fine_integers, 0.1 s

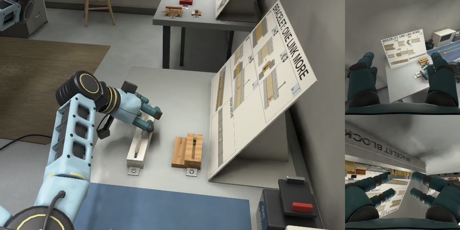R 499 111 41, 68 43 -59, -54 84 0, 31, tips 19 -23 110, 19 23 109, -19 23 109, -19 -23 109. L 386 310 393, 84 -46 -30, -51 -85 -15, 112, tips 19 66 131, 19 -66 131, -19 -66 131, -19 66 131. Base. Camera 461 -543 527, 11 79 -60, 99 -11 3
49863,11144,4142,-6236,21326,3158,3061,1853,-2339,10956,1857,2343,10912,-1857,2299,10929,-1857,-2272,10867,38629,30958,39284,22525,-7596,17273,11170,1856,6612,13103,1857,-6616,13100,-1857,-6616,13100,-1857,6616,13100,0,0,0

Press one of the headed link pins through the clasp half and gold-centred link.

49930,11083,3887,-6239,21322,3151,3089,1854,-2389,10962,1857,2355,10901,-1857,2304,10920,-1857,-2278,10858,38651,30929,39277,22524,-7614,17283,11170,1856,6612,13103,1857,-6616,13100,-1857,-6616,13100,-1857,6616,13100,-3,2,3
